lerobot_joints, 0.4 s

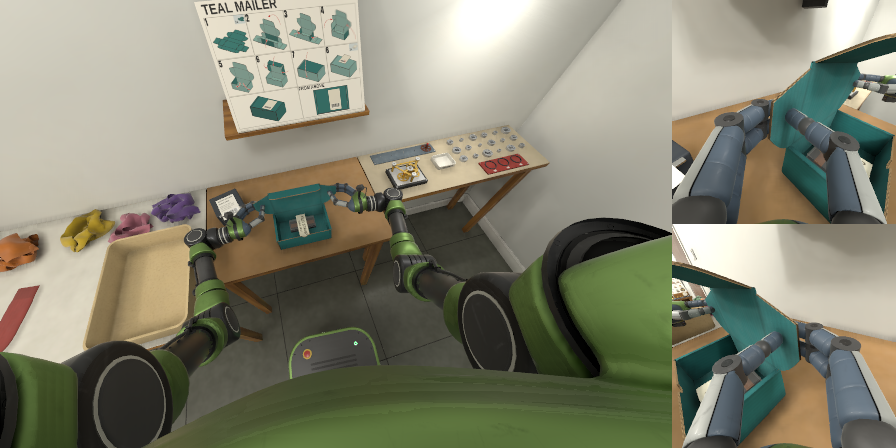R joints 12 22 56 87 -101 -8, 665 -108 153, 65 76 -5, 76 -65 -5, 6, tips 0 -10 146, 12 13 147, -12 13 148. L joints 20 16 64 88 -102 -7, 646 179 151, 74 -67 -4, -67 -74 4, 0, tips 0 10 144, 12 -6 146, -12 -7 146. Torso joints 661. Base. Camera 102 -13 851, 51 -10 -86, -19 -98 0
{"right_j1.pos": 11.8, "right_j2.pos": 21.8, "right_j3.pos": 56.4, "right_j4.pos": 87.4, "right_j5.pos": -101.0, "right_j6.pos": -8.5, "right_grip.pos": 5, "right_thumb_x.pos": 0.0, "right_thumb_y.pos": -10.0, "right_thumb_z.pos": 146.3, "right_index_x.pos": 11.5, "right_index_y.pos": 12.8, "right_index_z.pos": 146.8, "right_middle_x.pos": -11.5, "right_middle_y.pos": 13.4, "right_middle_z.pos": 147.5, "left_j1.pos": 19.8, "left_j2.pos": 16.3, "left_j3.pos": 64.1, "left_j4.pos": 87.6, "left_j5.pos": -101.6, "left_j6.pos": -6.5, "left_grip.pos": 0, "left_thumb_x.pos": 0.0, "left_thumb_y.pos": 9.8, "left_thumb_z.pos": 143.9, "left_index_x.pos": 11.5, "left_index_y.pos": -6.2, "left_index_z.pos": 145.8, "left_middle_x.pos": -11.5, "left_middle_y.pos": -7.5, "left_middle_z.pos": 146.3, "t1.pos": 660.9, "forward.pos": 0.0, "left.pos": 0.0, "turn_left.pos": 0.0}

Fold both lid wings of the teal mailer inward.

{"right_j1.pos": 11.2, "right_j2.pos": 16.1, "right_j3.pos": 66.2, "right_j4.pos": 88.2, "right_j5.pos": -95.8, "right_j6.pos": -0.6, "right_grip.pos": 0, "right_thumb_x.pos": 0.0, "right_thumb_y.pos": 7.8, "right_thumb_z.pos": 137.4, "right_index_x.pos": 11.5, "right_index_y.pos": 0.7, "right_index_z.pos": 142.2, "right_middle_x.pos": -11.5, "right_middle_y.pos": -1.0, "right_middle_z.pos": 141.6, "left_j1.pos": 19.1, "left_j2.pos": 10.5, "left_j3.pos": 73.5, "left_j4.pos": 88.1, "left_j5.pos": -95.5, "left_j6.pos": 0.5, "left_grip.pos": 0, "left_thumb_x.pos": 0.0, "left_thumb_y.pos": -8.2, "left_thumb_z.pos": 134.4, "left_index_x.pos": 11.5, "left_index_y.pos": 8.4, "left_index_z.pos": 139.2, "left_middle_x.pos": -11.5, "left_middle_y.pos": 7.6, "left_middle_z.pos": 139.0, "t1.pos": 660.8, "forward.pos": -0.2, "left.pos": 0.0, "turn_left.pos": 0.0}
